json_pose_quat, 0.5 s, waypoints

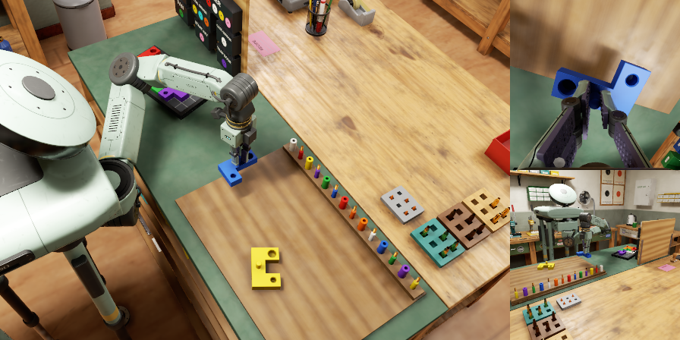R 573 -30 1013, 0 -1 -100, -95 -32 0, 12. Base. Camera 130 -726 2079, 35 48 -81, 84 -54 4
{"arm": {"position": [0.573, -0.030, 1.013], "rotation": [0.003, 0.814, -0.581, 0.002], "gripper": 0.012}, "base": [0.000, 0.000, 0.000]}

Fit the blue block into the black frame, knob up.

{"arm": {"position": [0.614, 0.161, 1.021], "rotation": [-0.001, 0.597, -0.803, -0.001], "gripper": 0.008}}
